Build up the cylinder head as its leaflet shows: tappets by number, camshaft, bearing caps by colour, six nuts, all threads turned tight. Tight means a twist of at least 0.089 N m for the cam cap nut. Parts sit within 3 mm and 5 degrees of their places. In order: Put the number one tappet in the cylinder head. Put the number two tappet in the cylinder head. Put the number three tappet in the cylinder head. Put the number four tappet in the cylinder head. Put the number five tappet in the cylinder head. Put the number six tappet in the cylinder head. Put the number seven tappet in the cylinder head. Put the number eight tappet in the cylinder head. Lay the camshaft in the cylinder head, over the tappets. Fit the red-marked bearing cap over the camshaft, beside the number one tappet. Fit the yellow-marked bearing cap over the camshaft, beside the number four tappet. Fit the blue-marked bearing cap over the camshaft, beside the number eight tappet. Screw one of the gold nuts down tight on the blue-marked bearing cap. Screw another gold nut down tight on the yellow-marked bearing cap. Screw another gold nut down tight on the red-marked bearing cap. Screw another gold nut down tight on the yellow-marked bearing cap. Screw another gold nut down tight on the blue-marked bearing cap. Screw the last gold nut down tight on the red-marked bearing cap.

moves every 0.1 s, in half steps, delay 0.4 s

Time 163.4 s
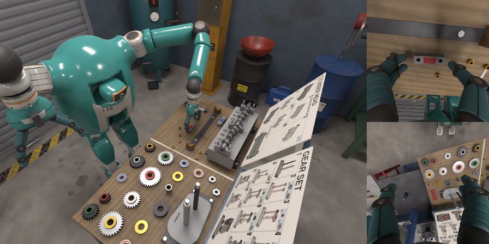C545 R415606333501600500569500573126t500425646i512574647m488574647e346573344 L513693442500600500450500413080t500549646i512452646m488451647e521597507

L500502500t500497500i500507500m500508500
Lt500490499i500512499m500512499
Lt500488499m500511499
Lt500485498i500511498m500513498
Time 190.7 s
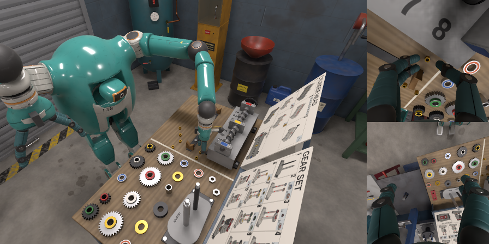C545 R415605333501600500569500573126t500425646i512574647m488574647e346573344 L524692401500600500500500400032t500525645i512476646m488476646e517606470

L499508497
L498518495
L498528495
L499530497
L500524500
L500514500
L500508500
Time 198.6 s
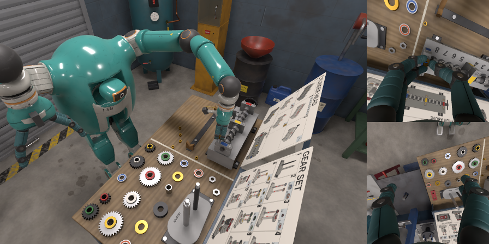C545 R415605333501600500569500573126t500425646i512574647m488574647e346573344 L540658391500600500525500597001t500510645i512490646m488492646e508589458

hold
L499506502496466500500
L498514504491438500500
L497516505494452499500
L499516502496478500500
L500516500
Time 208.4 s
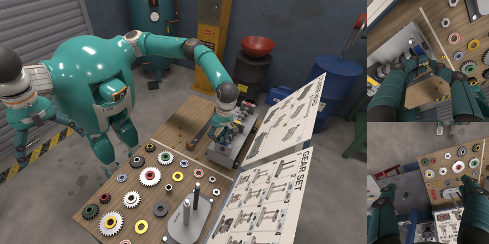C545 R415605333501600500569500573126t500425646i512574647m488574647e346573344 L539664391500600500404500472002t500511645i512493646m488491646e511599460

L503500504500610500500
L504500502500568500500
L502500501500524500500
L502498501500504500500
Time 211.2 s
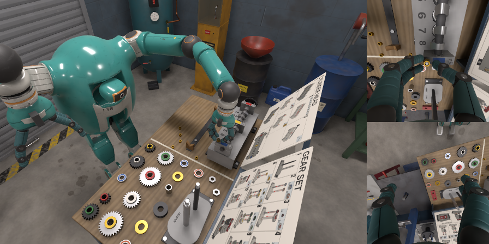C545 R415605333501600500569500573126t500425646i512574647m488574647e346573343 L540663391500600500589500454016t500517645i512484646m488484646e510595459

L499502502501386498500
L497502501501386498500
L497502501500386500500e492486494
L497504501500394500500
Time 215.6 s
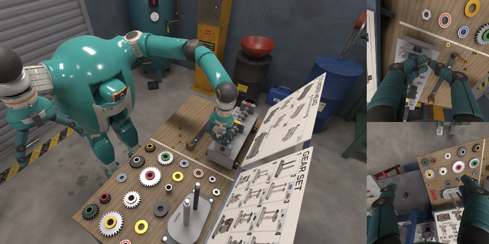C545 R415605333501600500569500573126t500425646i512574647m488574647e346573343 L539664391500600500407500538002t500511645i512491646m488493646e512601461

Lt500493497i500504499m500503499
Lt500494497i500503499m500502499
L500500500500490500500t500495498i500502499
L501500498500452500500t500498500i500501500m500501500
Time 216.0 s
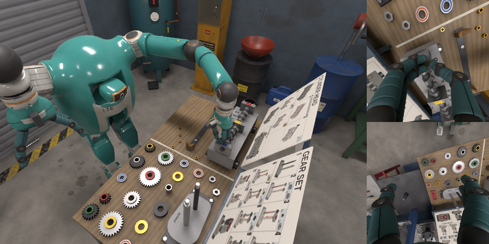C545 R415605333501600500569500573126t500425646i512574647m488574647e346573344 L539664392500600500449500586001t500511645i512491646m488493646e513601462

L499500497500410500500t500501500i500499500m500500499
L499498497500390500500t500502500i500498500m500498500
L499498497502386501500t500503500i500496500m500497500
L499496497502386501500t500504500i500495500m500496500
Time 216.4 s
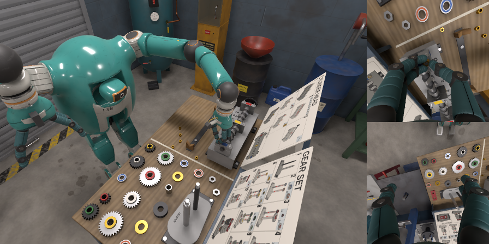C545 R415605333501600500569500573126t500425646i512574647m488574647e346573344 L539664392500600500443500582002t500511645i512490646m488492646e513601461

L499498497503386499500t500504500i500494500m500494500e495488496
L501498498501386498500i500497500m500494500
L501498498500386500500t500501500m500497500
L503498499500386500500
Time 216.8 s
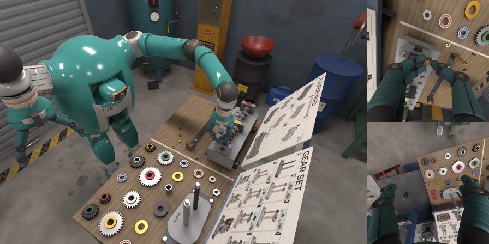C545 R415605333501600500569500573126t500425646i512574647m488574647e346573344 L539664391500600500401500515009t500514646i512488646m488489647e512601461

L503500499502386501500
L503500499502386501500
L503500499500386500500
L503500499500386500500
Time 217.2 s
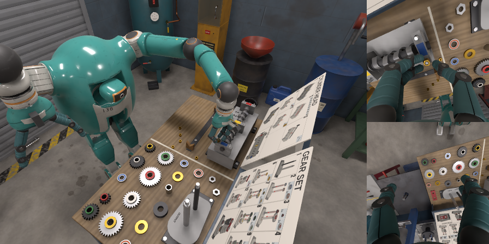C545 R415605333501600500569499573126t500425646i512574647m488574647e346573343 L539663391500600500425500434016t500517646i512484646m488484646e512599460

L502500501502386501500
L502500501502386501500e494488495
L502500501501386498500
L501498503501386498500
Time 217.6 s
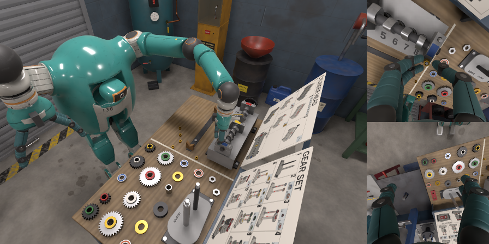C545 R415605333501600500569500573126t500425646i512574647m488574647e346573343 L540663390500600500501500400016t500517646i512484646m488484646e511598459

L501502503502386501500
L501500503502386501500
L499500502500386500500
L498500504500386500500
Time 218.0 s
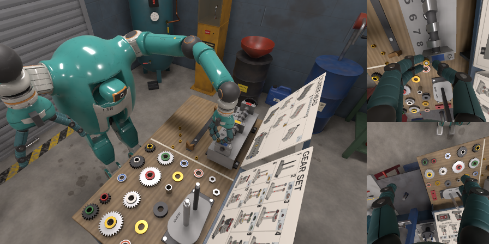C545 R415605333501600500569500573126t500425646i512574647m488574647e346573344 L540663391501600500577499436016t500517646i512484646m488484646e510596459

L498500504502386501500
L499502502502386501500
L498504499500386500500
L497504501500386500500
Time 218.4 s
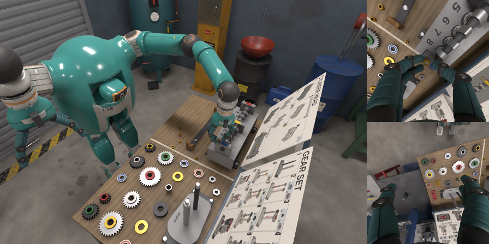C545 R415606333501600500569500573126t500425646i512574647m488574647e346573343 L540663391500600500599500516016t500517646i512484646m488484646e510594459

L499502502502394501500
L497504501502434501500
L500508500
L500506500
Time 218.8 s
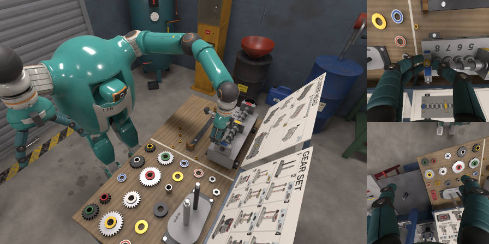C545 R415606333501600500569500573126t500425646i512574647m488574647e346573343 L540664391500600500552500586016t500517646i512484646m488484646e509593459

L500504500500500500500
hold
Lm500499501
L500502500500500500500t500495500i500504500m500503501
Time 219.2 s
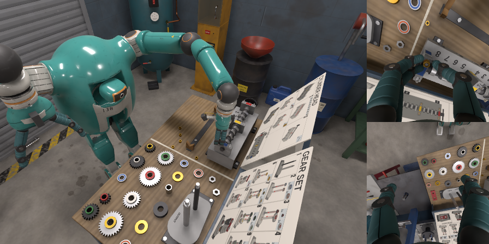C545 R415605333501600500569500573126t500425646i512574647m488574647e346573344 L540665392500600500514500599016t500517646i512484646m488485646e509592458

L499500502500496500500t500494500
L499498502500490500500t500494499i500505500m500504500
L499498502502472501500t500494500i500505500m500505500e495490497
L500498500500458500500t500499500i500505500m500505500
L498498499500472500500i500505500m500500499
L500500500500502500500i500505500m500499499
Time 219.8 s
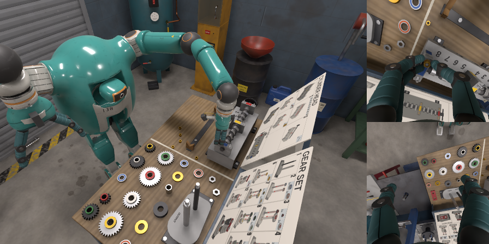C545 R415606333501600500569499573126t500425646i512574647m488574647e346573343 L539665392500600500513500599010t500514646i512487646m488486647e509592459

L502500501500552500500t500496498i500501499m500503499
L502500501500596500500t500492497i500502498m500506499
L504500500500614500500t500491497i500503498m500507499
L503500499497618501500t500492497i500505498m500507498
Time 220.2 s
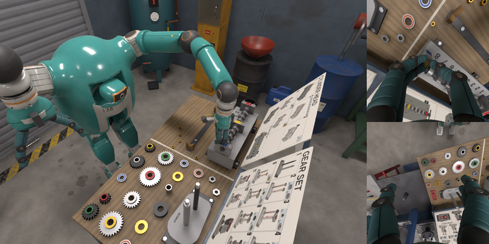C545 R415605333501600500569499573126t500425646i512574647m488574647e346573343 L539664392500600500491500600005t500512646i512491647m488489647e509590458

L501500498497618501500t500491496i500506497m500507497
L501500498500618500500m500507497
L501500498500618500500
L501500498498620499500i500505498m500507497
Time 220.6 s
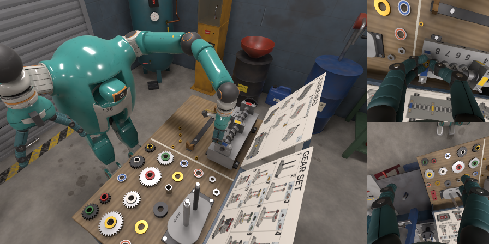C545 R415605333501600500569500573126t500425646i512574647m488574647e346573343 L540664392500600500549500587002t500510646i512492646m488490647e509592459

L499500497498618499500
L499500497500618500500
L499500497500620500500e497504496
L498498499498620499500
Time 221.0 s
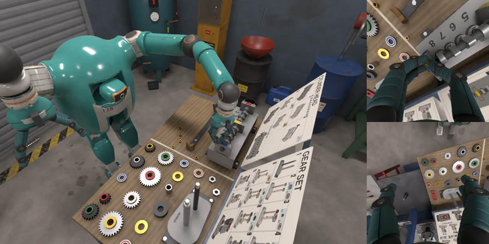C545 R415605333501600500569500573126t500425646i512574647m488574647e346573343 L540664391500600500599500517001t500510646i512493646m488490647e510595459

L498498499498618499500
L497500501500618500500
L497498501500618500500
L497498501498618499500
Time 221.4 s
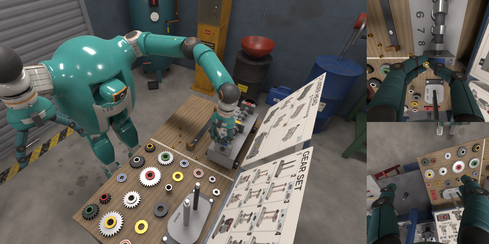C545 R415605333501600500569500573126t500425646i512574647m488574647e346573343 L540664391500600500574500433001t500510645i512493646m488491647e510597459

L497498501497618501500
L498498504500618500500
L498498504500618500500
L500498504498618499500e503500504
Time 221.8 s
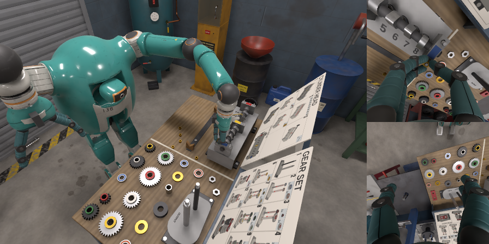C545 R415605333501600500569500573126t500425646i512574647m488574647e346573343 L540664390500600500494500400001t500510646i512493646m488491646e511598459

L500498504497620501500
L500498504498620499500
L502498505500618500500
L503498504500618500500
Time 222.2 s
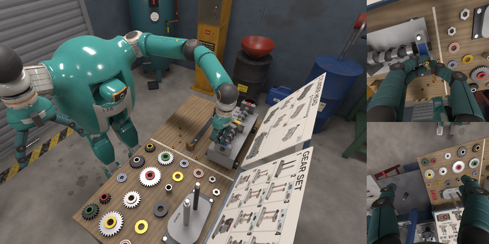C545 R415605333501600500569499573126t500425646i512574647m488574647e346573343 L539665390500600500419500442001t500510646i512493646m488491646e512600460

L503498504498618499500
L503498504498610499500
L504498502500568500500
L502498501500524500500
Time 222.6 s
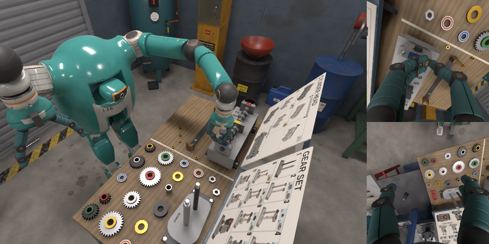C545 R415606333501600500569500573126t500425646i512574647m488574647e346573344 L539665391500600500404500528001t500510646i512493646m488491646e512601461

hold
hold
L500498500500450500500t500493497i500504498m500505498
L501498498502402501500t500498499i500501499m500502499
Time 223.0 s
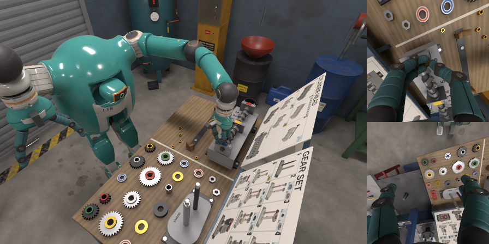C545 R415605333501600500569500573126t500425646i512574647m488574647e346573344 L539665392500600500448500585001t500510646i512493646m488491646e513602461

L501496498502386501500t500501500i500499500m500499500e496488494
L501496498501386498500t500502500i500497500m500498500
L501496498501384498500t500503500i500496500m500497500
L501496498500388500500t500503499i500495500m500495500
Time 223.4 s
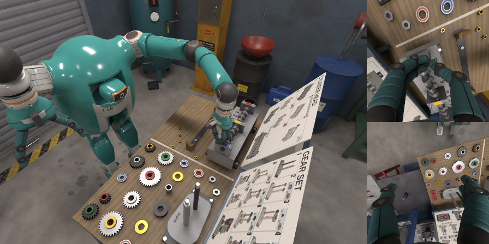C545 R415605333501600500569500573126t500425646i512574647m488574647e346573344 L539665391500600500438500578001t500510646i512493646m488491646e513602462

L501498498502386501500t500504499i500493500
L501500498502386501500t500504499
L499500497500386500500t500502500i500497501m500498500
L501500498500388500500
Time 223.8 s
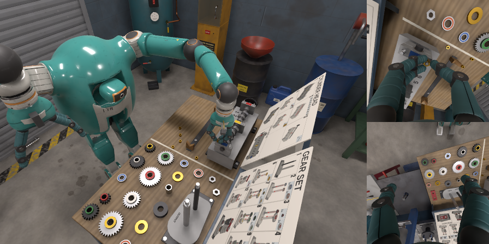C545 R415605333501600500569499573126t500425646i512574647m488574647e346573343 L539664391500600500400500503007t500513646i512490646m488489646e512600461

L503500499500386500500
L503500499502386501500e494488495
L502498501502386501500
L502498501501386498500
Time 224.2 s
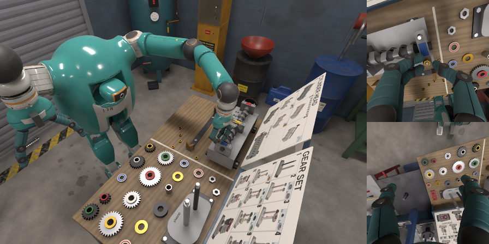C545 R415606333501600500569500573126t500425646i512574647m488574647e346573343 L539664391500600500432500426016t500518645i512484646m488485646e511599460

L502500501502386501500
L502500501502386501500
L501500503501386498500
L499500502500388500500
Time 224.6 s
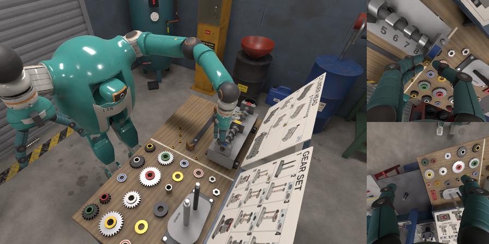C545 R415606333501600500569500573126t500425646i512574647m488574647e346573343 L540664390500600500511500401016t500518645i512484647m488484646e511597459

L501500503500386500500
L501500503502386501500
L499498502502386501500
L499500502502386501500
